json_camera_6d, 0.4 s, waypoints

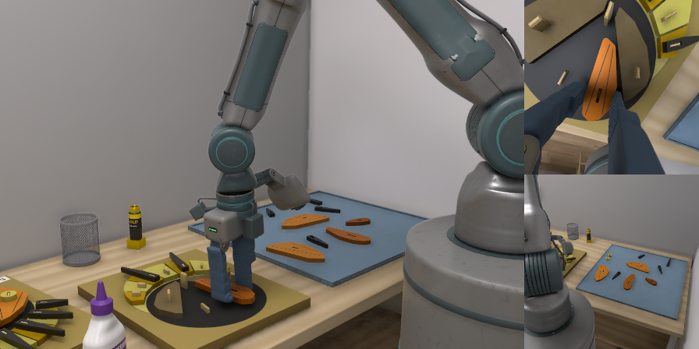R -35 191 1031, 5 95 30, 61 -27 75, 41. Base. Camera 472, 0 -97 -24
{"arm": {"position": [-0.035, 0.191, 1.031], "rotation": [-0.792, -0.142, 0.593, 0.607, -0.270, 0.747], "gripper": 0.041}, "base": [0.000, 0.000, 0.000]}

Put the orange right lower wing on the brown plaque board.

{"arm": {"position": [-0.035, 0.195, 1.033], "rotation": [-0.792, -0.142, 0.593, 0.608, -0.269, 0.747], "gripper": 0.033}, "base": [0.000, 0.000, 0.000]}
